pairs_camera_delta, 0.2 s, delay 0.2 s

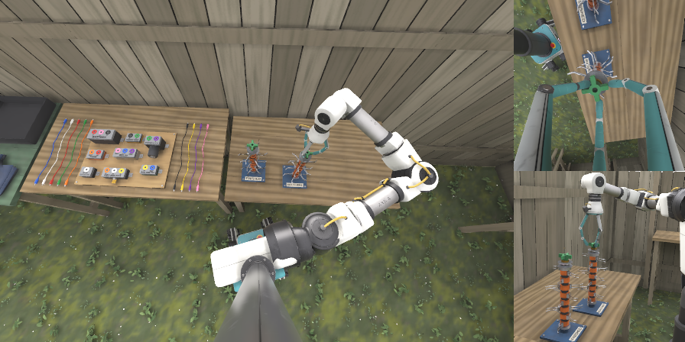R 243 -91 918, 0 36 93, 69 -68 26, 42, tips 0 -27 200, 24 14 200, -24 14 200. Base. Camera 1167, -1 -36 -93

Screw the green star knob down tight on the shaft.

position x=+0 y=+0 z=+0 rotation rx=+0.2 ry=+0.3 rz=+0.7 grip=-21 thumb thumb_x=+0 thumb_y=+35 thumb_z=-14 index index_x=-41 index_y=-25 index_z=-20 middle middle_x=+41 middle_y=-24 middle_z=-20 | base forward=+0 left=+0 turn_left=+0.0
